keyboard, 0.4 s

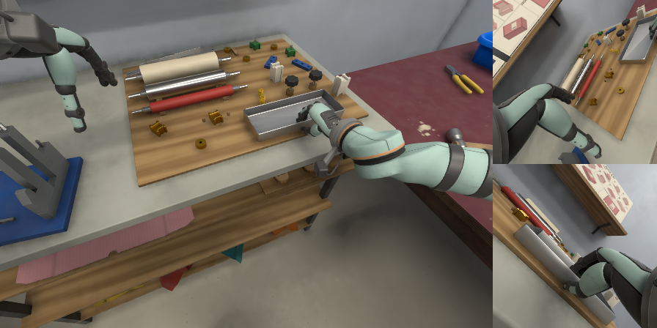R 135 366 402, -21 81 54, -30 -58 75, 3, tips 13 31 104, 20 47 105, 6 45 106. L -207 190 260, 0 100 0, 0 0 -100, 81, tips 13 10 103, 18 -89 104, 3 -89 105. Base. Head 0 34. Camera 392, 0 79 61, 100 0 0

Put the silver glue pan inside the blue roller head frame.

R> r3 x3 thumb 1 8 -4 index -1 -5 -2 middle -1 -5 -3
